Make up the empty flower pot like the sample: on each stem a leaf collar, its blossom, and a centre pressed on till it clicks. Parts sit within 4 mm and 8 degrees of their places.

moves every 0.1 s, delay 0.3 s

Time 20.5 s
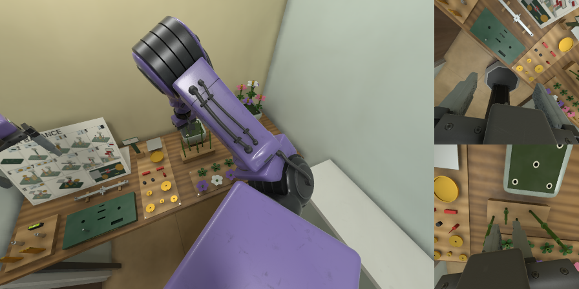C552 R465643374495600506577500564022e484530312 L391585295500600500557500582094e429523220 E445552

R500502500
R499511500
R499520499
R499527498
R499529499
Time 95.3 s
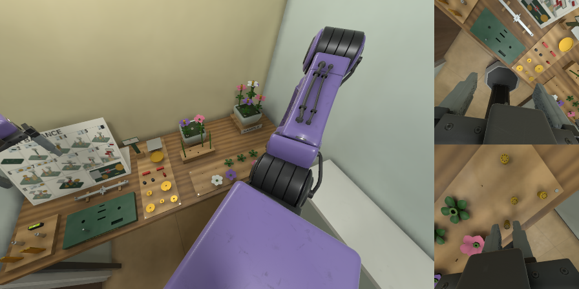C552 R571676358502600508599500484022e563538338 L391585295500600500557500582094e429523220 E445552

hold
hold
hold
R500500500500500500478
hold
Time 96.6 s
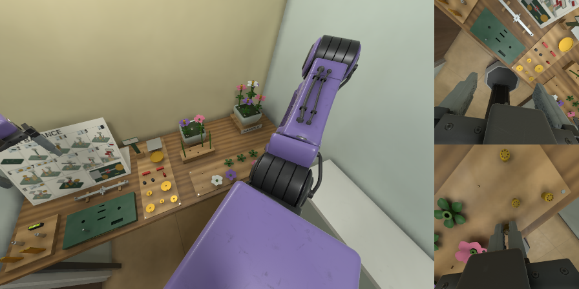C552 R571680358502600508599500484011e565542340 L391585295500600500557500582094e429523220 E445552

R472468513
R462468518
R454469521
R451471521
R450473522
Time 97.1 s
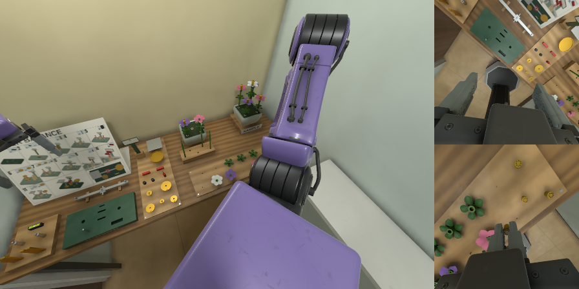C552 R564667362502600509599500484011e552532339 L391585295500600500557500582094e429523220 E445552

R451474522
R451474523
R450475523
R449476523
R449477523
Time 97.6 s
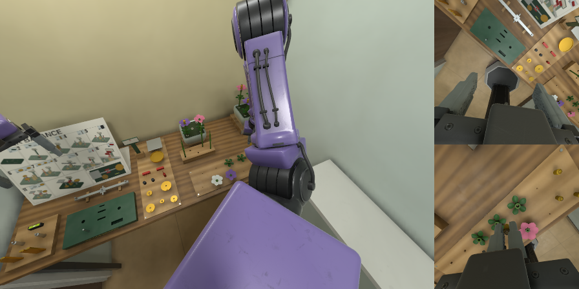C552 R542654372502600508599499484011e521525335 L391585295500600500557500582094e429523220 E445552

R449477524e464505481
R449477524e468507483
R448478524e473508486
R448479524e478509489
R448481524e482511493
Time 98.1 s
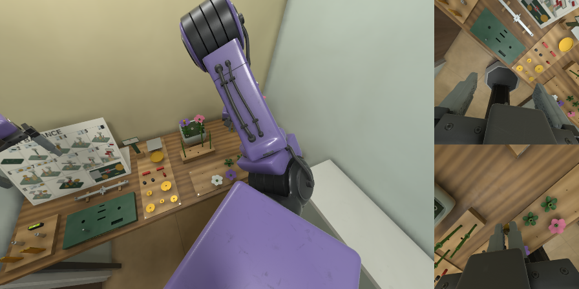C552 R517642383502600508599499484011e500526325 L391585295500600500557500582094e429523220 E445552

R448482524e484513497
R448484524e487514501
R450488523e489516504
R460495519e492516506
R473502513e494514507
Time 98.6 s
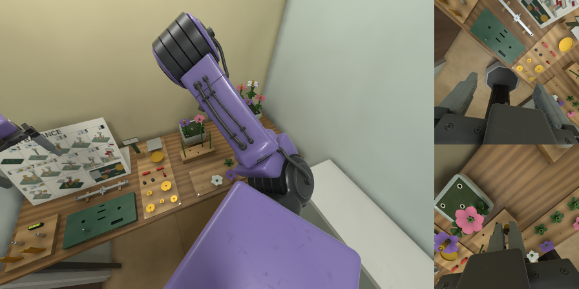C552 R493633394502600508599499484011e489530320 L391585295500600500557500582094e429523220 E445552

R487504507
hold
R500500500
hold
hold
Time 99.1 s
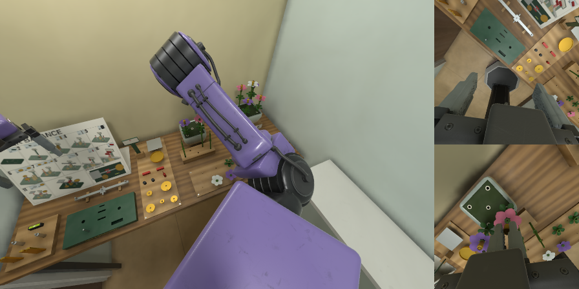C552 R478632400502600508599499484011e485537322 L391585295500600500557500582094e429523220 E445552

R500505498
R500511497
R500515497
R500514498
R500510499
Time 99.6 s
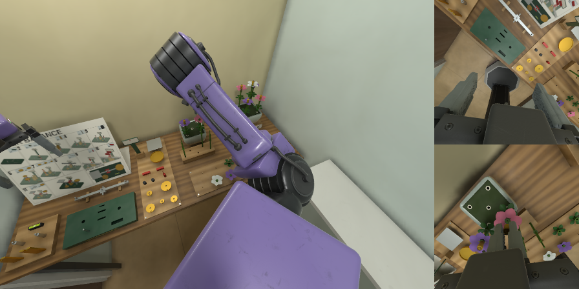C552 R478633400502600508599500484011e485538323 L391585295500600500557500582094e429523220 E445552

R500507500
hold
hold
hold
hold
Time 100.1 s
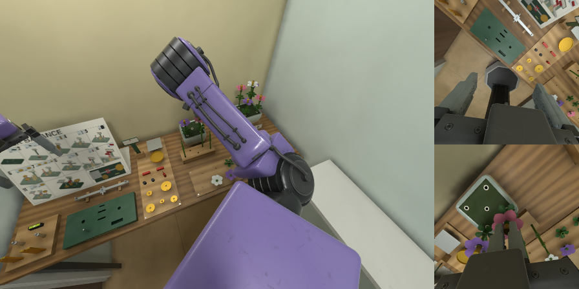C552 R478638400502600508599500484011e484540324 L391585295500600500557500582094e429523220 E445552

R500499500
R500494500
R500489500
R500485500
R500485500
R500488500
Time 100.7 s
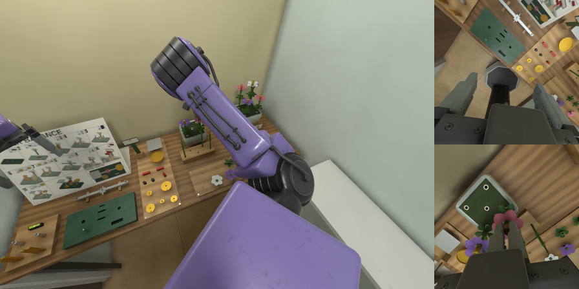C552 R478637400502600508599500484011e484539323 L391585295500600500557500582094e429523220 E445552

hold
hold
R500500500
hold
hold
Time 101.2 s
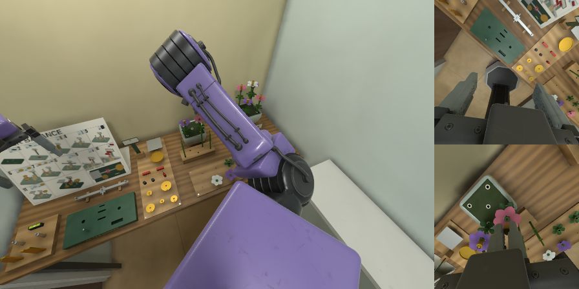C552 R478632400502600508599500484011e485537322 L391585295500600500557500582094e429523220 E445552

hold
hold
R500506500
R500512500
R500515500
R500514500
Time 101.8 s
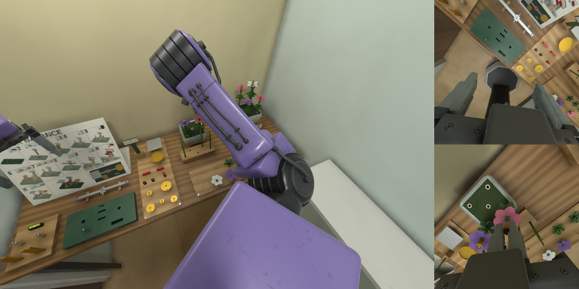C552 R478632400502600508599500484011e485537322 L391585295500600500557500582094e429523220 E445552

R500511500
R500507500e497506501
R500504499
hold
hold
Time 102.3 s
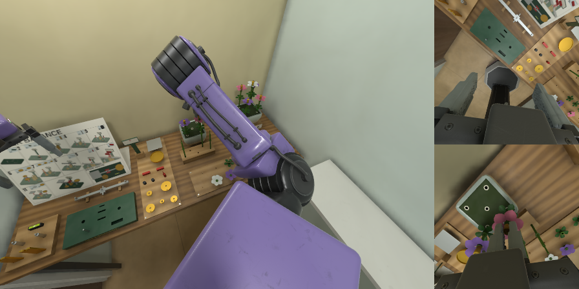C552 R478637400502600508599500484011e485539324 L391585295500600500557500582094e429523220 E445552

hold
R501499501
R501494500
R501489500
R500485500
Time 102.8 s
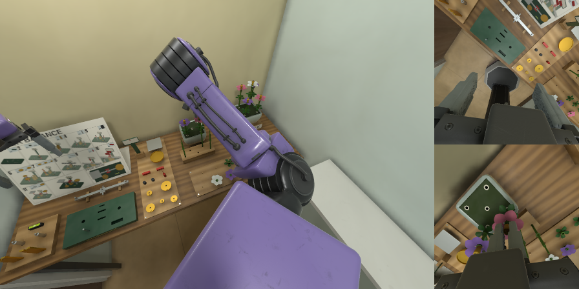C552 R478638400501600509599500484011e484540324 L391585295500600500557500582094e429523220 E445552

R500485500
R500488500
hold
hold
hold
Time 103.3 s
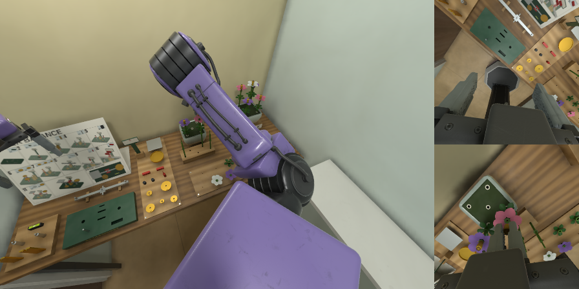C552 R478632400502600508599500484011e485537322 L391585295500600500557500582094e429523220 E445552

hold
hold
hold
R500505500
R500511500
R500515500
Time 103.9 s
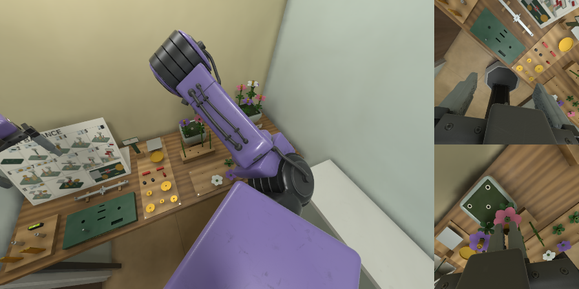C552 R478631400502600508599500484011e485537322 L391585295500600500557500582094e429523220 E445552

R500514500
R501511500
R501507500
R500504499
R500502499
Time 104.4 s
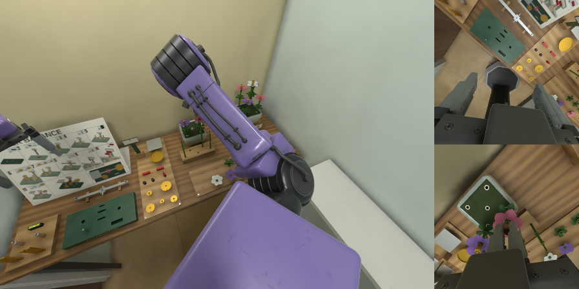C552 R478635400502600508599500484011e484539323 L391585295500600500557500582094e429523220 E445552

hold
hold
R500501500
R500502500
R500505500
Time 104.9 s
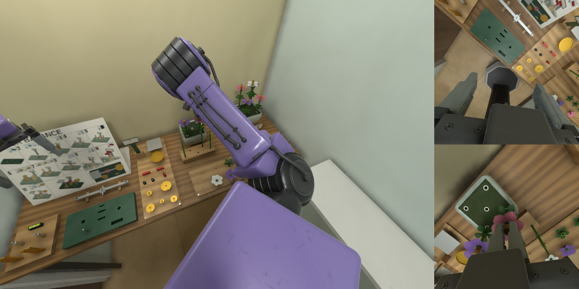C552 R478638400502600508599500484011e484540324 L391585295500600500557500582094e429523220 E445552

R500508500
R500509500
R501510499
R501510500
hold
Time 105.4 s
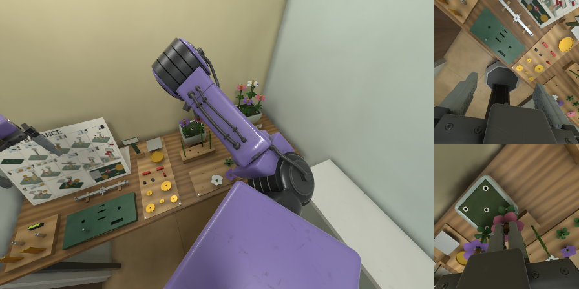C552 R478639400502600508599500484011e484540324 L391585295500600500557500582094e429523220 E445552

R500504501
R500500501
R500499501
R500499500
hold
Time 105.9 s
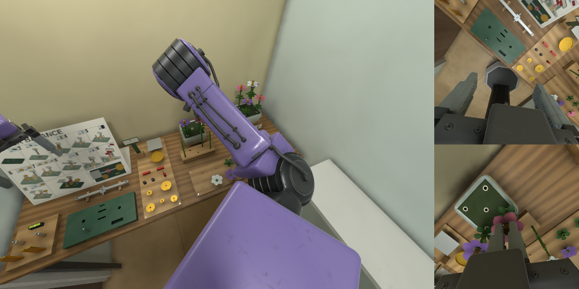C552 R478639401501600509599500484011e484541325 L391585295500600500557500582094e429523221 E445552

hold
hold
hold
R500500500500500500509
R500500500500500500510
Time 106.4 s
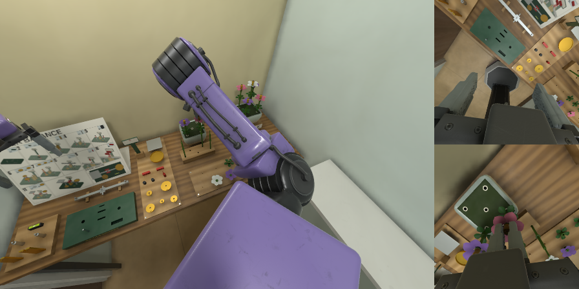C552 R478639400502600508599500484011e484540324 L391585295500600500557500582094e429523220 E445552

R500499500500500500507
R500498500
R500492500e498498497
R499485498e499493493
R496477491500499500500e498487486
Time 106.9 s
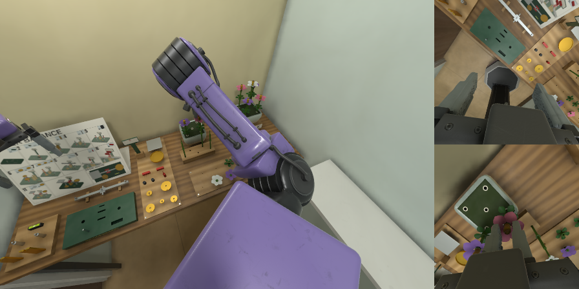C552 R478639400502600508599500484018e484540324 L391585295500600500557500582094e429523220 E445552

R491474481500497500504
R483477467500494500500
R477483455500491500500
R474491448500489500500
R473498446500488500500e498481463
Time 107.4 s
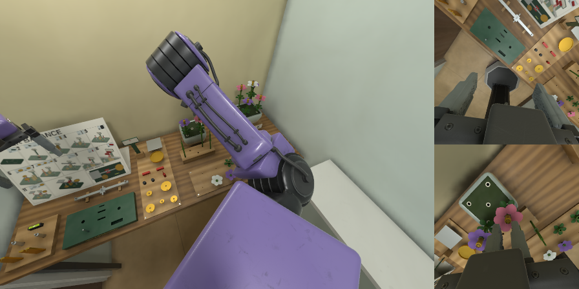C552 R477633398501600508599500485018e484536319 L391585295500600500557500582094e429523220 E445552

R473507447499489500500e505481473
R475513451499490500500e510483484
R482517464499493500500e509490496
R489518478e506496504
R495512491e503500506
